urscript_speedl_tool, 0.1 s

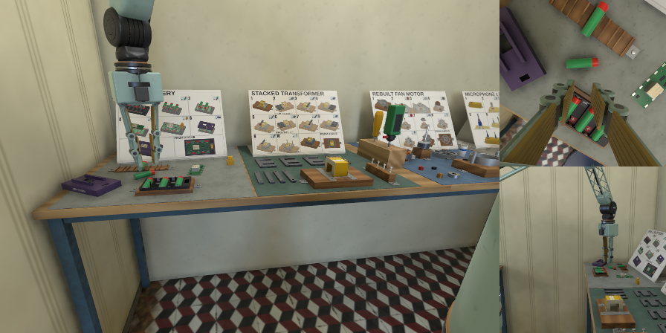R -311 214 682, -1 100 2, 81 -1 58, 32. Base. Camera 294, 0 33 94, 100 -1 0

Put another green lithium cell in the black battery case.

speedl(in_tool([0.083, 0.005, 0.048, 0.06, -0.10, -0.40]), a=5)
rq_move(151)
set_base([0.000, 0.000, 0.00])
